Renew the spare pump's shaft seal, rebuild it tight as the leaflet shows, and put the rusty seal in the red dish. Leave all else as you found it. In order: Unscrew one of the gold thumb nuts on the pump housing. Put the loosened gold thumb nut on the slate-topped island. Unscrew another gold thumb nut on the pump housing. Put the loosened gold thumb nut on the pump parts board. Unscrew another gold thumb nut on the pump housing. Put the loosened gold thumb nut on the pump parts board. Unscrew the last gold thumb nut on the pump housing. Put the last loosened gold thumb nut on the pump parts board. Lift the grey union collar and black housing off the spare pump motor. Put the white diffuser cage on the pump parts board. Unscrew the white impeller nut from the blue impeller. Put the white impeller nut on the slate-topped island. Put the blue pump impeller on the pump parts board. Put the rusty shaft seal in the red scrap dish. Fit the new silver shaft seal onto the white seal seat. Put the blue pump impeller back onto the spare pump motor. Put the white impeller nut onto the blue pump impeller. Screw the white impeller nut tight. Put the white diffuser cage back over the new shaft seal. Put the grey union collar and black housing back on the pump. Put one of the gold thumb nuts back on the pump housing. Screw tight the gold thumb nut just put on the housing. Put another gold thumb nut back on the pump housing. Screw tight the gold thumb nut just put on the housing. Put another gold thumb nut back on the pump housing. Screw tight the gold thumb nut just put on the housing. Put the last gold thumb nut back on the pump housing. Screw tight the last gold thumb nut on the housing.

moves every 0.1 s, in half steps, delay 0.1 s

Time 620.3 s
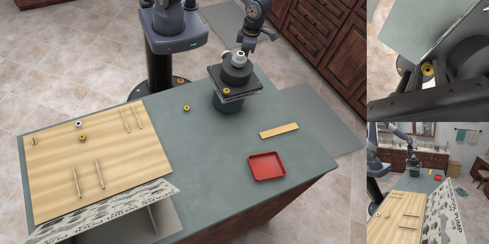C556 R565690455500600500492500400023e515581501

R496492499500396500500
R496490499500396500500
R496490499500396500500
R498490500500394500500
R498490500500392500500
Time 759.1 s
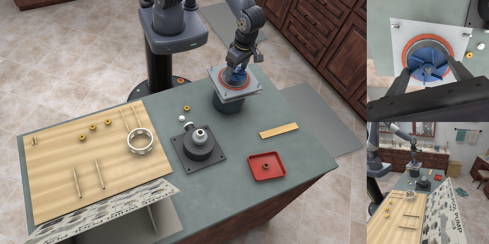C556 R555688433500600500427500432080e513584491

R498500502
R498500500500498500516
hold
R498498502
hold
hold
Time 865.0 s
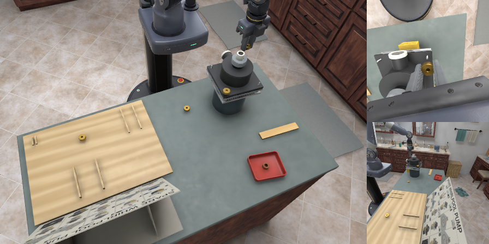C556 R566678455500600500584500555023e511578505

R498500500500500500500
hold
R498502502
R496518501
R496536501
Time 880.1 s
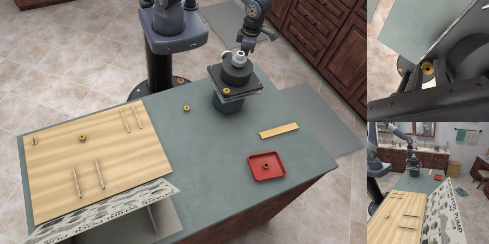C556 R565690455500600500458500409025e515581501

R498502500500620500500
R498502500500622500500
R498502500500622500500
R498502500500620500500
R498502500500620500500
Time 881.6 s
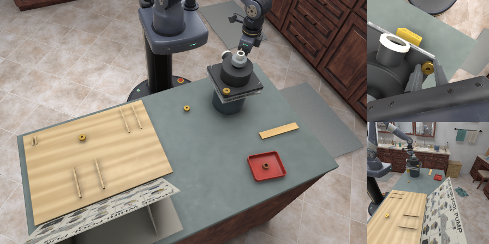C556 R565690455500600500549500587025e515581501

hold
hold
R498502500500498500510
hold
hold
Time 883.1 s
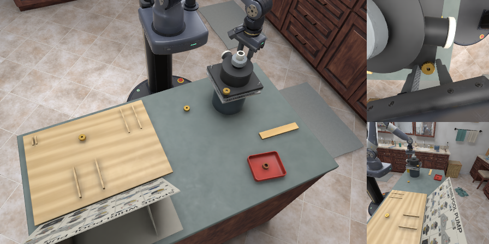C556 R565690454500600500419500558035e515581501

R498498502500380500500
R498500502500380500500
R498500502500380500500
R498500500500380500500
R498498500500382500500
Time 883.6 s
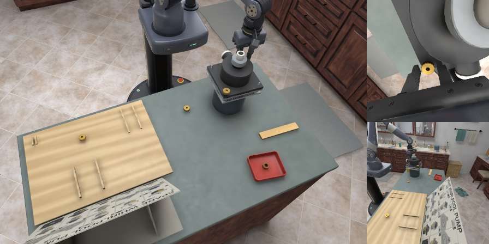C556 R565690454500600500413500452035e515581501

R498498500500380500500
R498498500500380500500
R498498500500382502500
R498500502500382502500
R500500502500378500500
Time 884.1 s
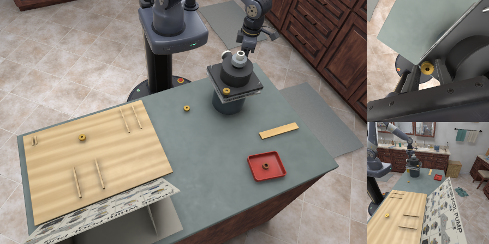C556 R565690454500600500494500400035e515581501

R498500502500378500500
R498498500500382500500
R498498500500382500500
R498498500500380500500
R498500502500380500500
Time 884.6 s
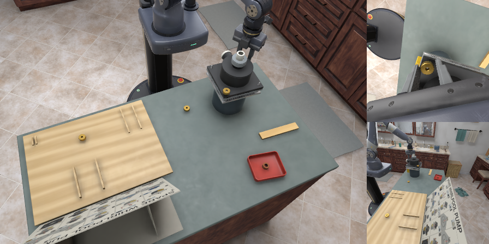C556 R565690454500600500588500452035e515581501

R498500502500380500500
R498500502500378500500
R498498500500390500465
R498498500500430500500
R498498500500476500500
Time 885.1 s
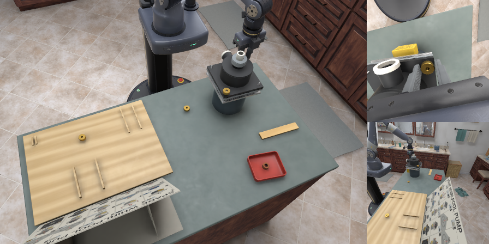C556 R565690454500600500585500552027e515581501

hold
R498500502500508500500
R498500502500550500500
R498502502500596500500
R498504502500618500500
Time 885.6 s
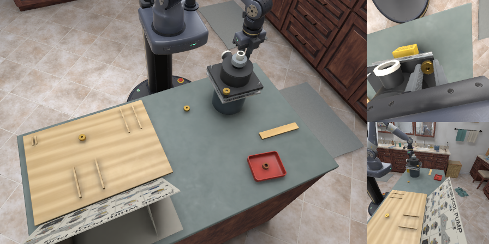C556 R565690454500600500594500533024e515581501

R498504502500618500500
R498504502500618500500
R500504502500622500500
R500504502500622500500
R500504500500620500500
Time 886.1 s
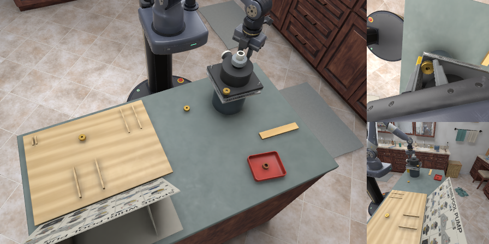C556 R565690454500600500563500423024e515581501

R500504500500622500500
R500504500498622500500
R500504500498620500500
R500504500500620500500
R500504500500622498500
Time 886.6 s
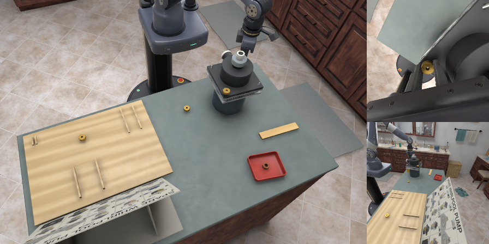C556 R565690455500600500468500405024e515581501

R500504500498620498500
R500504498500622500500
R500504498500622500500
R500504498500618500500
R500504500498622500500
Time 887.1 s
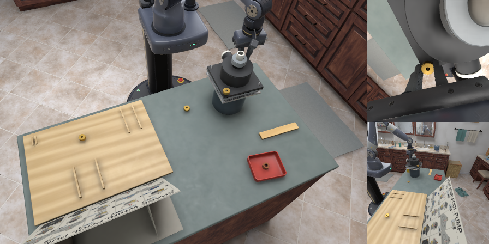C556 R565690455500600500400500498023e515581501

R498504500500622500500
R498502500500620500500
R498502500500620500500
R498502500498622500500
R498502500498620500500
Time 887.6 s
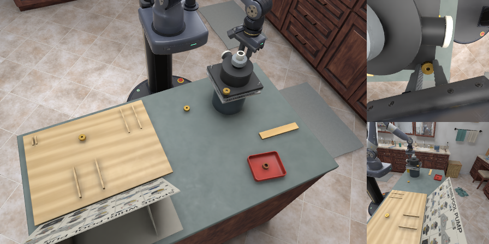C556 R565690455500600500456500590023e515581501

R498502500498620500500
R498502500498620500500
R498502500498614500500
R498502500498570500500
hold
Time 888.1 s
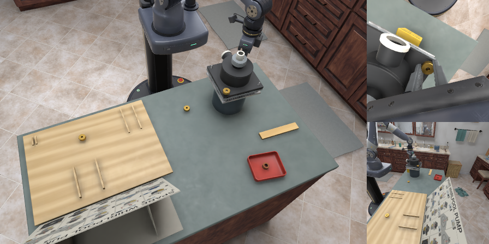C556 R565690455500600500549500587023e515581501

R498502500500504500500
hold
hold
R498502500500498500511
hold
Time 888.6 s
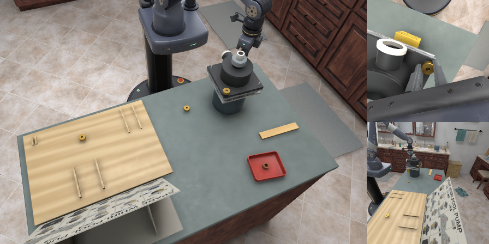C556 R565691455500600500551500586026e515581501

hold
hold
R498498500500492500500
R498498500500450500500
R498498502500406500500
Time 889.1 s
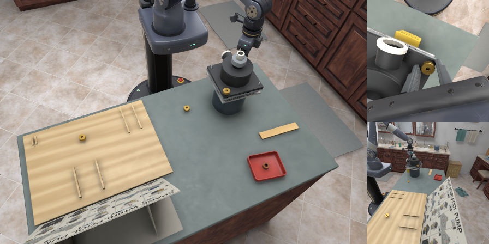C556 R565691454500600500545500589034e516581501

R498498502500384500500
R498496502500382500500
R498498500500380500500
R498498500500380500500
R498500500500380500500
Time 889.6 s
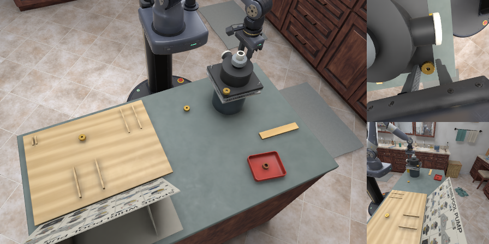C556 R565690454500600500433500575034e515581501

R498498502500380500500
R498498502502380500500
R498498500502382500500
R498500500500380500500
R498500502500378500500
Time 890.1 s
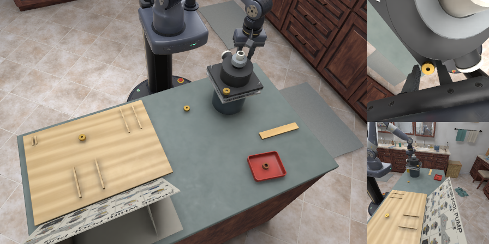C556 R565690454500600500404500472034e515581501

R498498502500380500500
R498498500500380500500
R498500500500380500500
R498500500500380500500
R498500500500380500500
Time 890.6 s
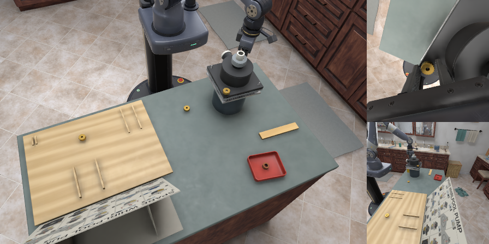C556 R565690454500600500483500401034e515581501

R498498502500380500500
R498498502500380500500
R498498502500380500500
R498500500500380500500
R498500500500378500500
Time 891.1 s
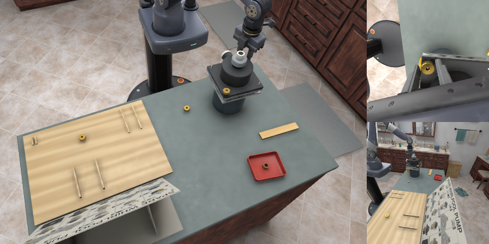C556 R565690454500600500574500433034e515581501

R498498500500380500500
R498498502500380500500
R498498502500380500500
R498500502500388500466
R498500500500430500500
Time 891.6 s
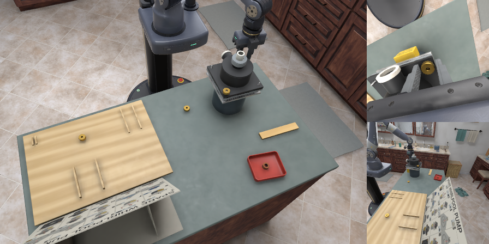C556 R565690454500600500589500546034e515581501

hold
hold
R498498500500508500500
R498500500498550500500
R498500500498596500500
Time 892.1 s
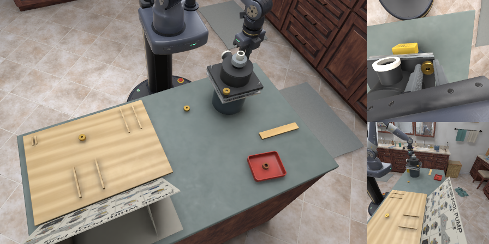C556 R565691454500600500586500551025e516581501

R498502500500618500500
R498504500500620500500
R498504500500618500500
R498504500500620500500
R500504500498620500500
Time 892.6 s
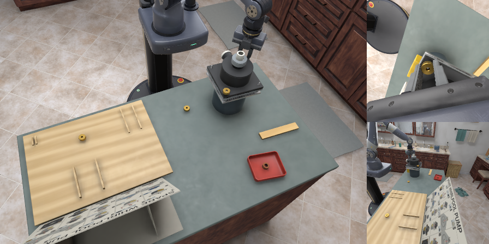C556 R565691454500600500579500438025e516581501

R500504500498620500500
R500504500500622498500
R500504500500620498500
R500504500500618500500
R498504500500620500500
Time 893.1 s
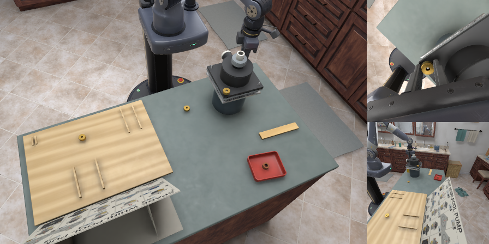C556 R565691455500600500479500402025e516581501

R498504500498620500500
R498502500498622500500
R500502500500618500500
R500502500500620500500
R498502500500620500500
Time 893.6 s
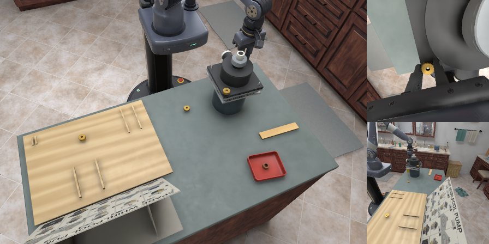C556 R565691455500600500403500477025e516581501

R498502500498620500500
R498502500498620500500
R498502500500620500500
R498502500500620500500
R498502500500618500500
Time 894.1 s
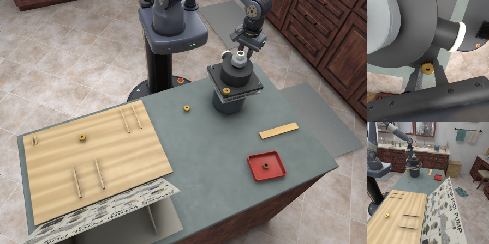C556 R565691455500600500429500570025e516581501

R498502500500622500500
R498502500500620500500
R498502500498618500500
R498502500498614500500
R498502500500570500500
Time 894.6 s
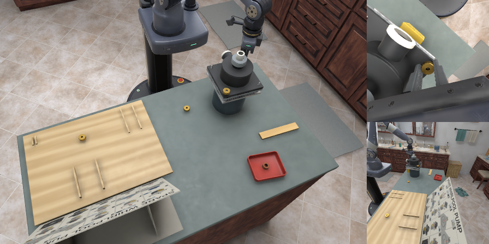C556 R565691455500600500540500592025e516581501

R498502500500526500500
hold
hold
R498502500498500500510
hold
hold
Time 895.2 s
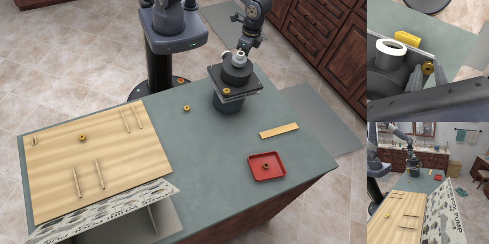C556 R565691454500600500551500586025e516581501

hold
R498498502500472500500
R498498502500426500500
R498496500500396500500
R498496500500388500500
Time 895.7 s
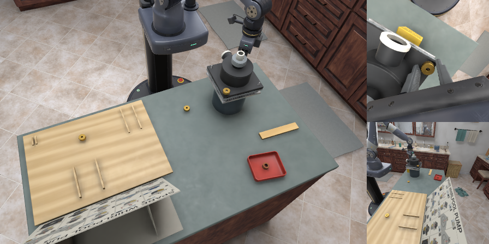C556 R565691455500600500518500598035e515581501

R498498500500382500500
R498498502500384500500
R498498502500382500500
R498498500500382500500
R498500500500384500500
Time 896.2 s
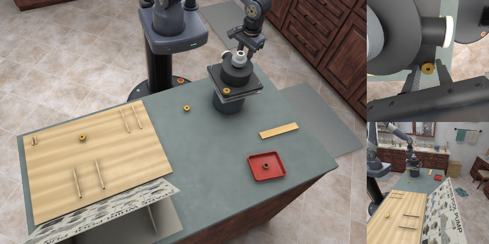C556 R565691455500600500421501561035e515581501

R498500500500384500500
R498500502500384502500
R498498502500386502500
R500498500500382500500
R498498500500384500500
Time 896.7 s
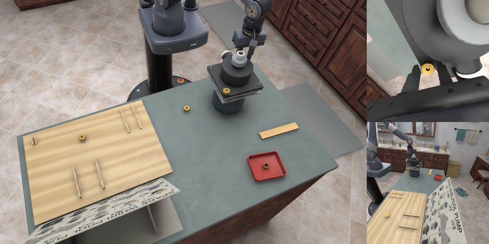C556 R565691455500600500409500459035e515581501

R498500500500382500500
R498500502500384500500
R498500502500384500500
R498498502500384502500
R498498500500410502465
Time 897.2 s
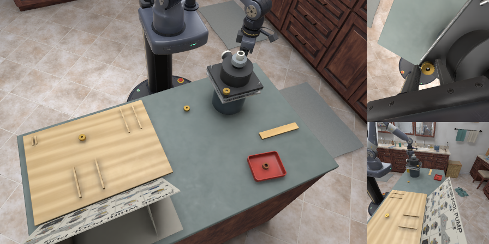C556 R565691455500600500494500400035e515581501

R498498500500454500500
hold
hold
hold
hold
R498500500500524500500
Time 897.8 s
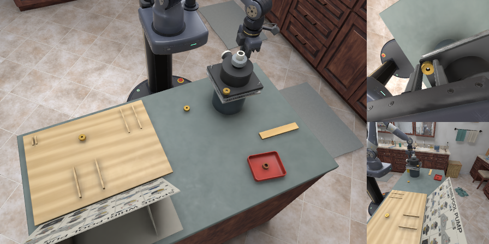C556 R565691455500600500525500403025e515581501

R498500500500568500500
R498502500500598500500
R498502500500606500500
R498502500500606500500
R498502500500608500500
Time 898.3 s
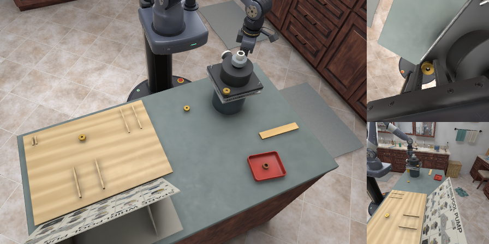C556 R565691454500600500454500411025e516581501

R498502500500608500500
R498502500500608500500
R498502502500610500500
R498502502498606500500
R498502502498608500500
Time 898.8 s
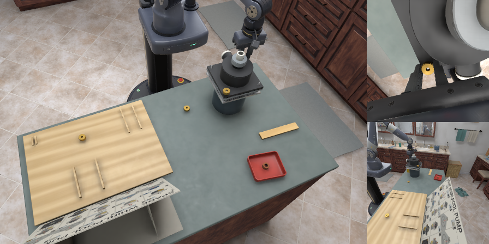C556 R565691454500600500400500492025e515581501

R498502502500608500500
R500502502500608498500
R500502500500608498500
R500502500500586500500
R498502500500544500500
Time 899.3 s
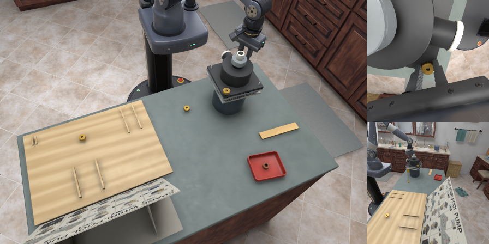C556 R565691455500600500437500578023e516581501

hold
hold
R498502500500532500500
R498502500500562500500
R500502500500572500500
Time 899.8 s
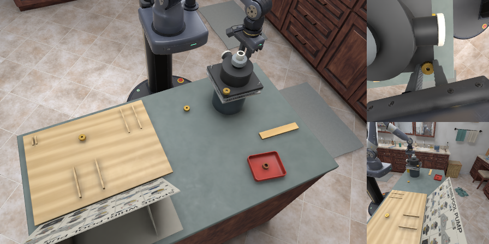C556 R565691455500600500452500588023e516581501

R500502500500568500500
R498502500500546498500
hold
hold
R498500500
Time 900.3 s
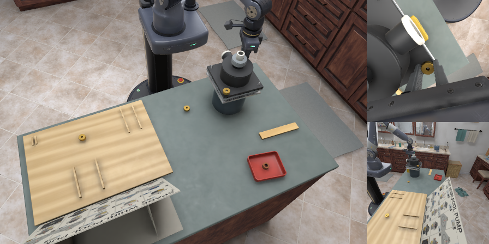C556 R565691455500600500495500600025e516581500

R498500500500502500517
hold
hold
hold
hold
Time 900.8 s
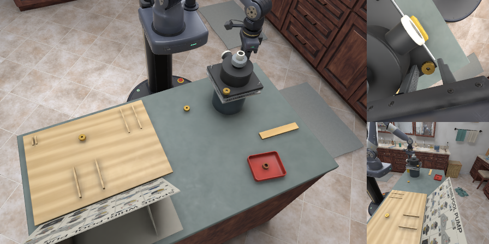C556 R565691455500600500496500600042e516581500

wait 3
R498498502
hold
hold
R498500502
hold
R498496502
R498476502
R497452504
R492428511498496500500
R478412518500490500500
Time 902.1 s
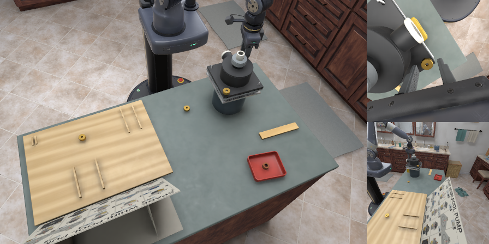C556 R565682456500600500495500600042e511578505

R445418512500488500500
R411440497500488500500
R384470478500484502500
R373494464502482502500
R368512453502482502500
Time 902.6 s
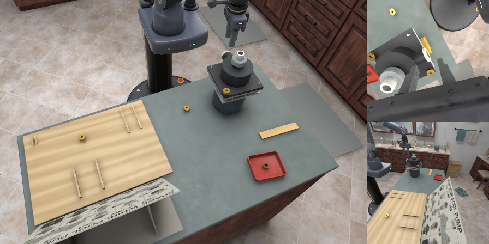C556 R541669452500600500481500598042e496574515

R372524447500480500500
R372532443500478500500
R375536442500476502500
R375538440500474502500
R375542440500472502500
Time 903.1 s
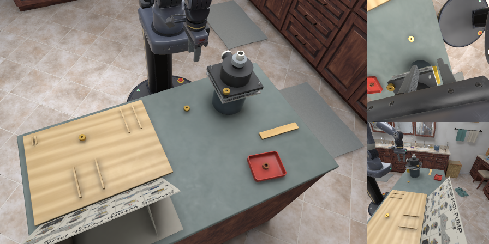C556 R511676439501600500463500593042e493574511

R379544439498472502500
R380546437498472502500
R382546437500472502500
R384548437500472502500
R382552437500472502500
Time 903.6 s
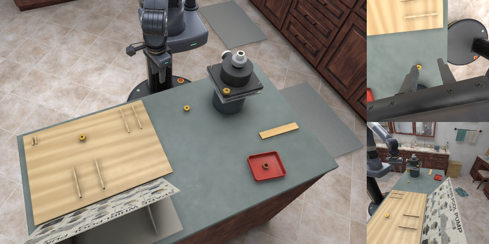C556 R479687422501600501440500580042e486579493

R384552437498472502500
R382554435498474502500
R386552438500476502500
R388552438500478502500
R386554438498480502500
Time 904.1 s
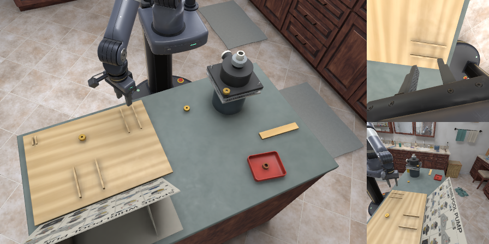C556 R446702403501600501422500562042e468596469

R386556438498482502500
R389554438500484502500
R395552442500486502500
R404548449498488502500
R424538461498490502500
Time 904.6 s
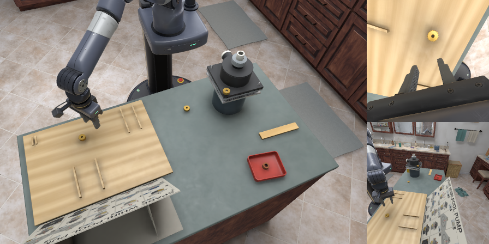C556 R417716386500600500414500550042e451621455

R448526474498492502500
R472514487
R493504497500500500500
hold
R502500502
